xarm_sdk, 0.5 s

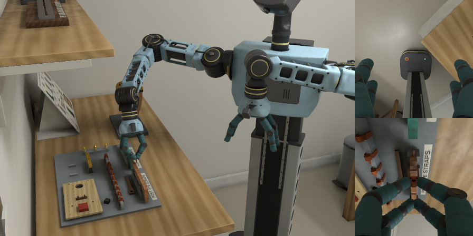R 400 -415 112, 26 26 -93, -70 71 0, 6, tips 19 -11 131, 19 11 131, -19 6 130, -19 -5 130. L 473 29 311, 0 0 -100, 0 -100 0, 112, tips 19 66 131, 19 -66 131, -19 -66 131, -19 66 131. Base. Camera 1444 268 822, -82 -40 -41, -44 90 -1
right.set_servo_cartesian([399.8, -415.3, 112.2, 179.8, 21.3, -135.4])
right.set_gripper_position(45)
right.move_thumb(18.6, -11.0, 130.6)
right.move_index(18.6, 11.1, 130.9)
right.move_middle(-18.6, 5.6, 129.7)
right.move_ring(-18.6, -5.4, 129.8)
left.set_servo_cartesian([473.4, 28.6, 311.0, -179.9, 0.1, 0.0])
left.set_gripper_position(850)
left.move_thumb(18.6, 66.1, 131.0)
left.move_index(18.6, -66.1, 131.0)
left.move_middle(-18.6, -66.1, 131.0)
left.move_ring(-18.6, 66.1, 131.0)
base.move(0.0, 0.0, 0.0)

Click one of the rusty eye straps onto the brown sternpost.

right.set_servo_cartesian([400.1, -415.9, 84.0, 179.4, 20.7, -135.6])
right.set_gripper_position(0)
right.move_thumb(18.6, -2.0, 127.1)
right.move_index(18.6, -3.2, 124.7)
right.move_middle(-18.6, -6.5, 123.6)
right.move_ring(-18.6, 6.7, 123.8)
left.set_servo_cartesian([473.3, 28.3, 311.0, -179.9, 0.0, 0.0])
base.move(-0.1, 0.0, 0.0)
